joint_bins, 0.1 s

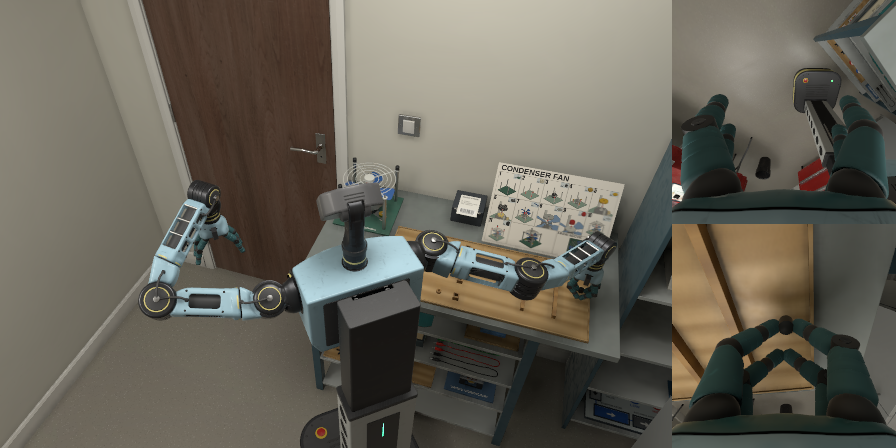R joints 103 133 -100 57 -97 85 -118, -41 -756 59, 0 0 -100, -74 -68 0, 10, tips 18 -11 131, 19 15 131, -19 6 129, -19 -7 128. L joints 126 80 -91 121 -66 115 -43, 338 321 314, 0 0 -100, 0 -100 0, 112, tips 19 66 131, 19 -66 131, -19 -66 131, -19 66 131. Torso joints 733. Base. Camera -838 340 1457, 69 -23 -69, -35 -94 -4

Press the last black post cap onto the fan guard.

127 128 128 128 128 128 128 0 128 128 128 128 128 128 128 128 128 128 128 128 128 128 128 128 128 128 128 255 128 128 128 128 128 128 128 128 128 128 128 128 128 128 128 128
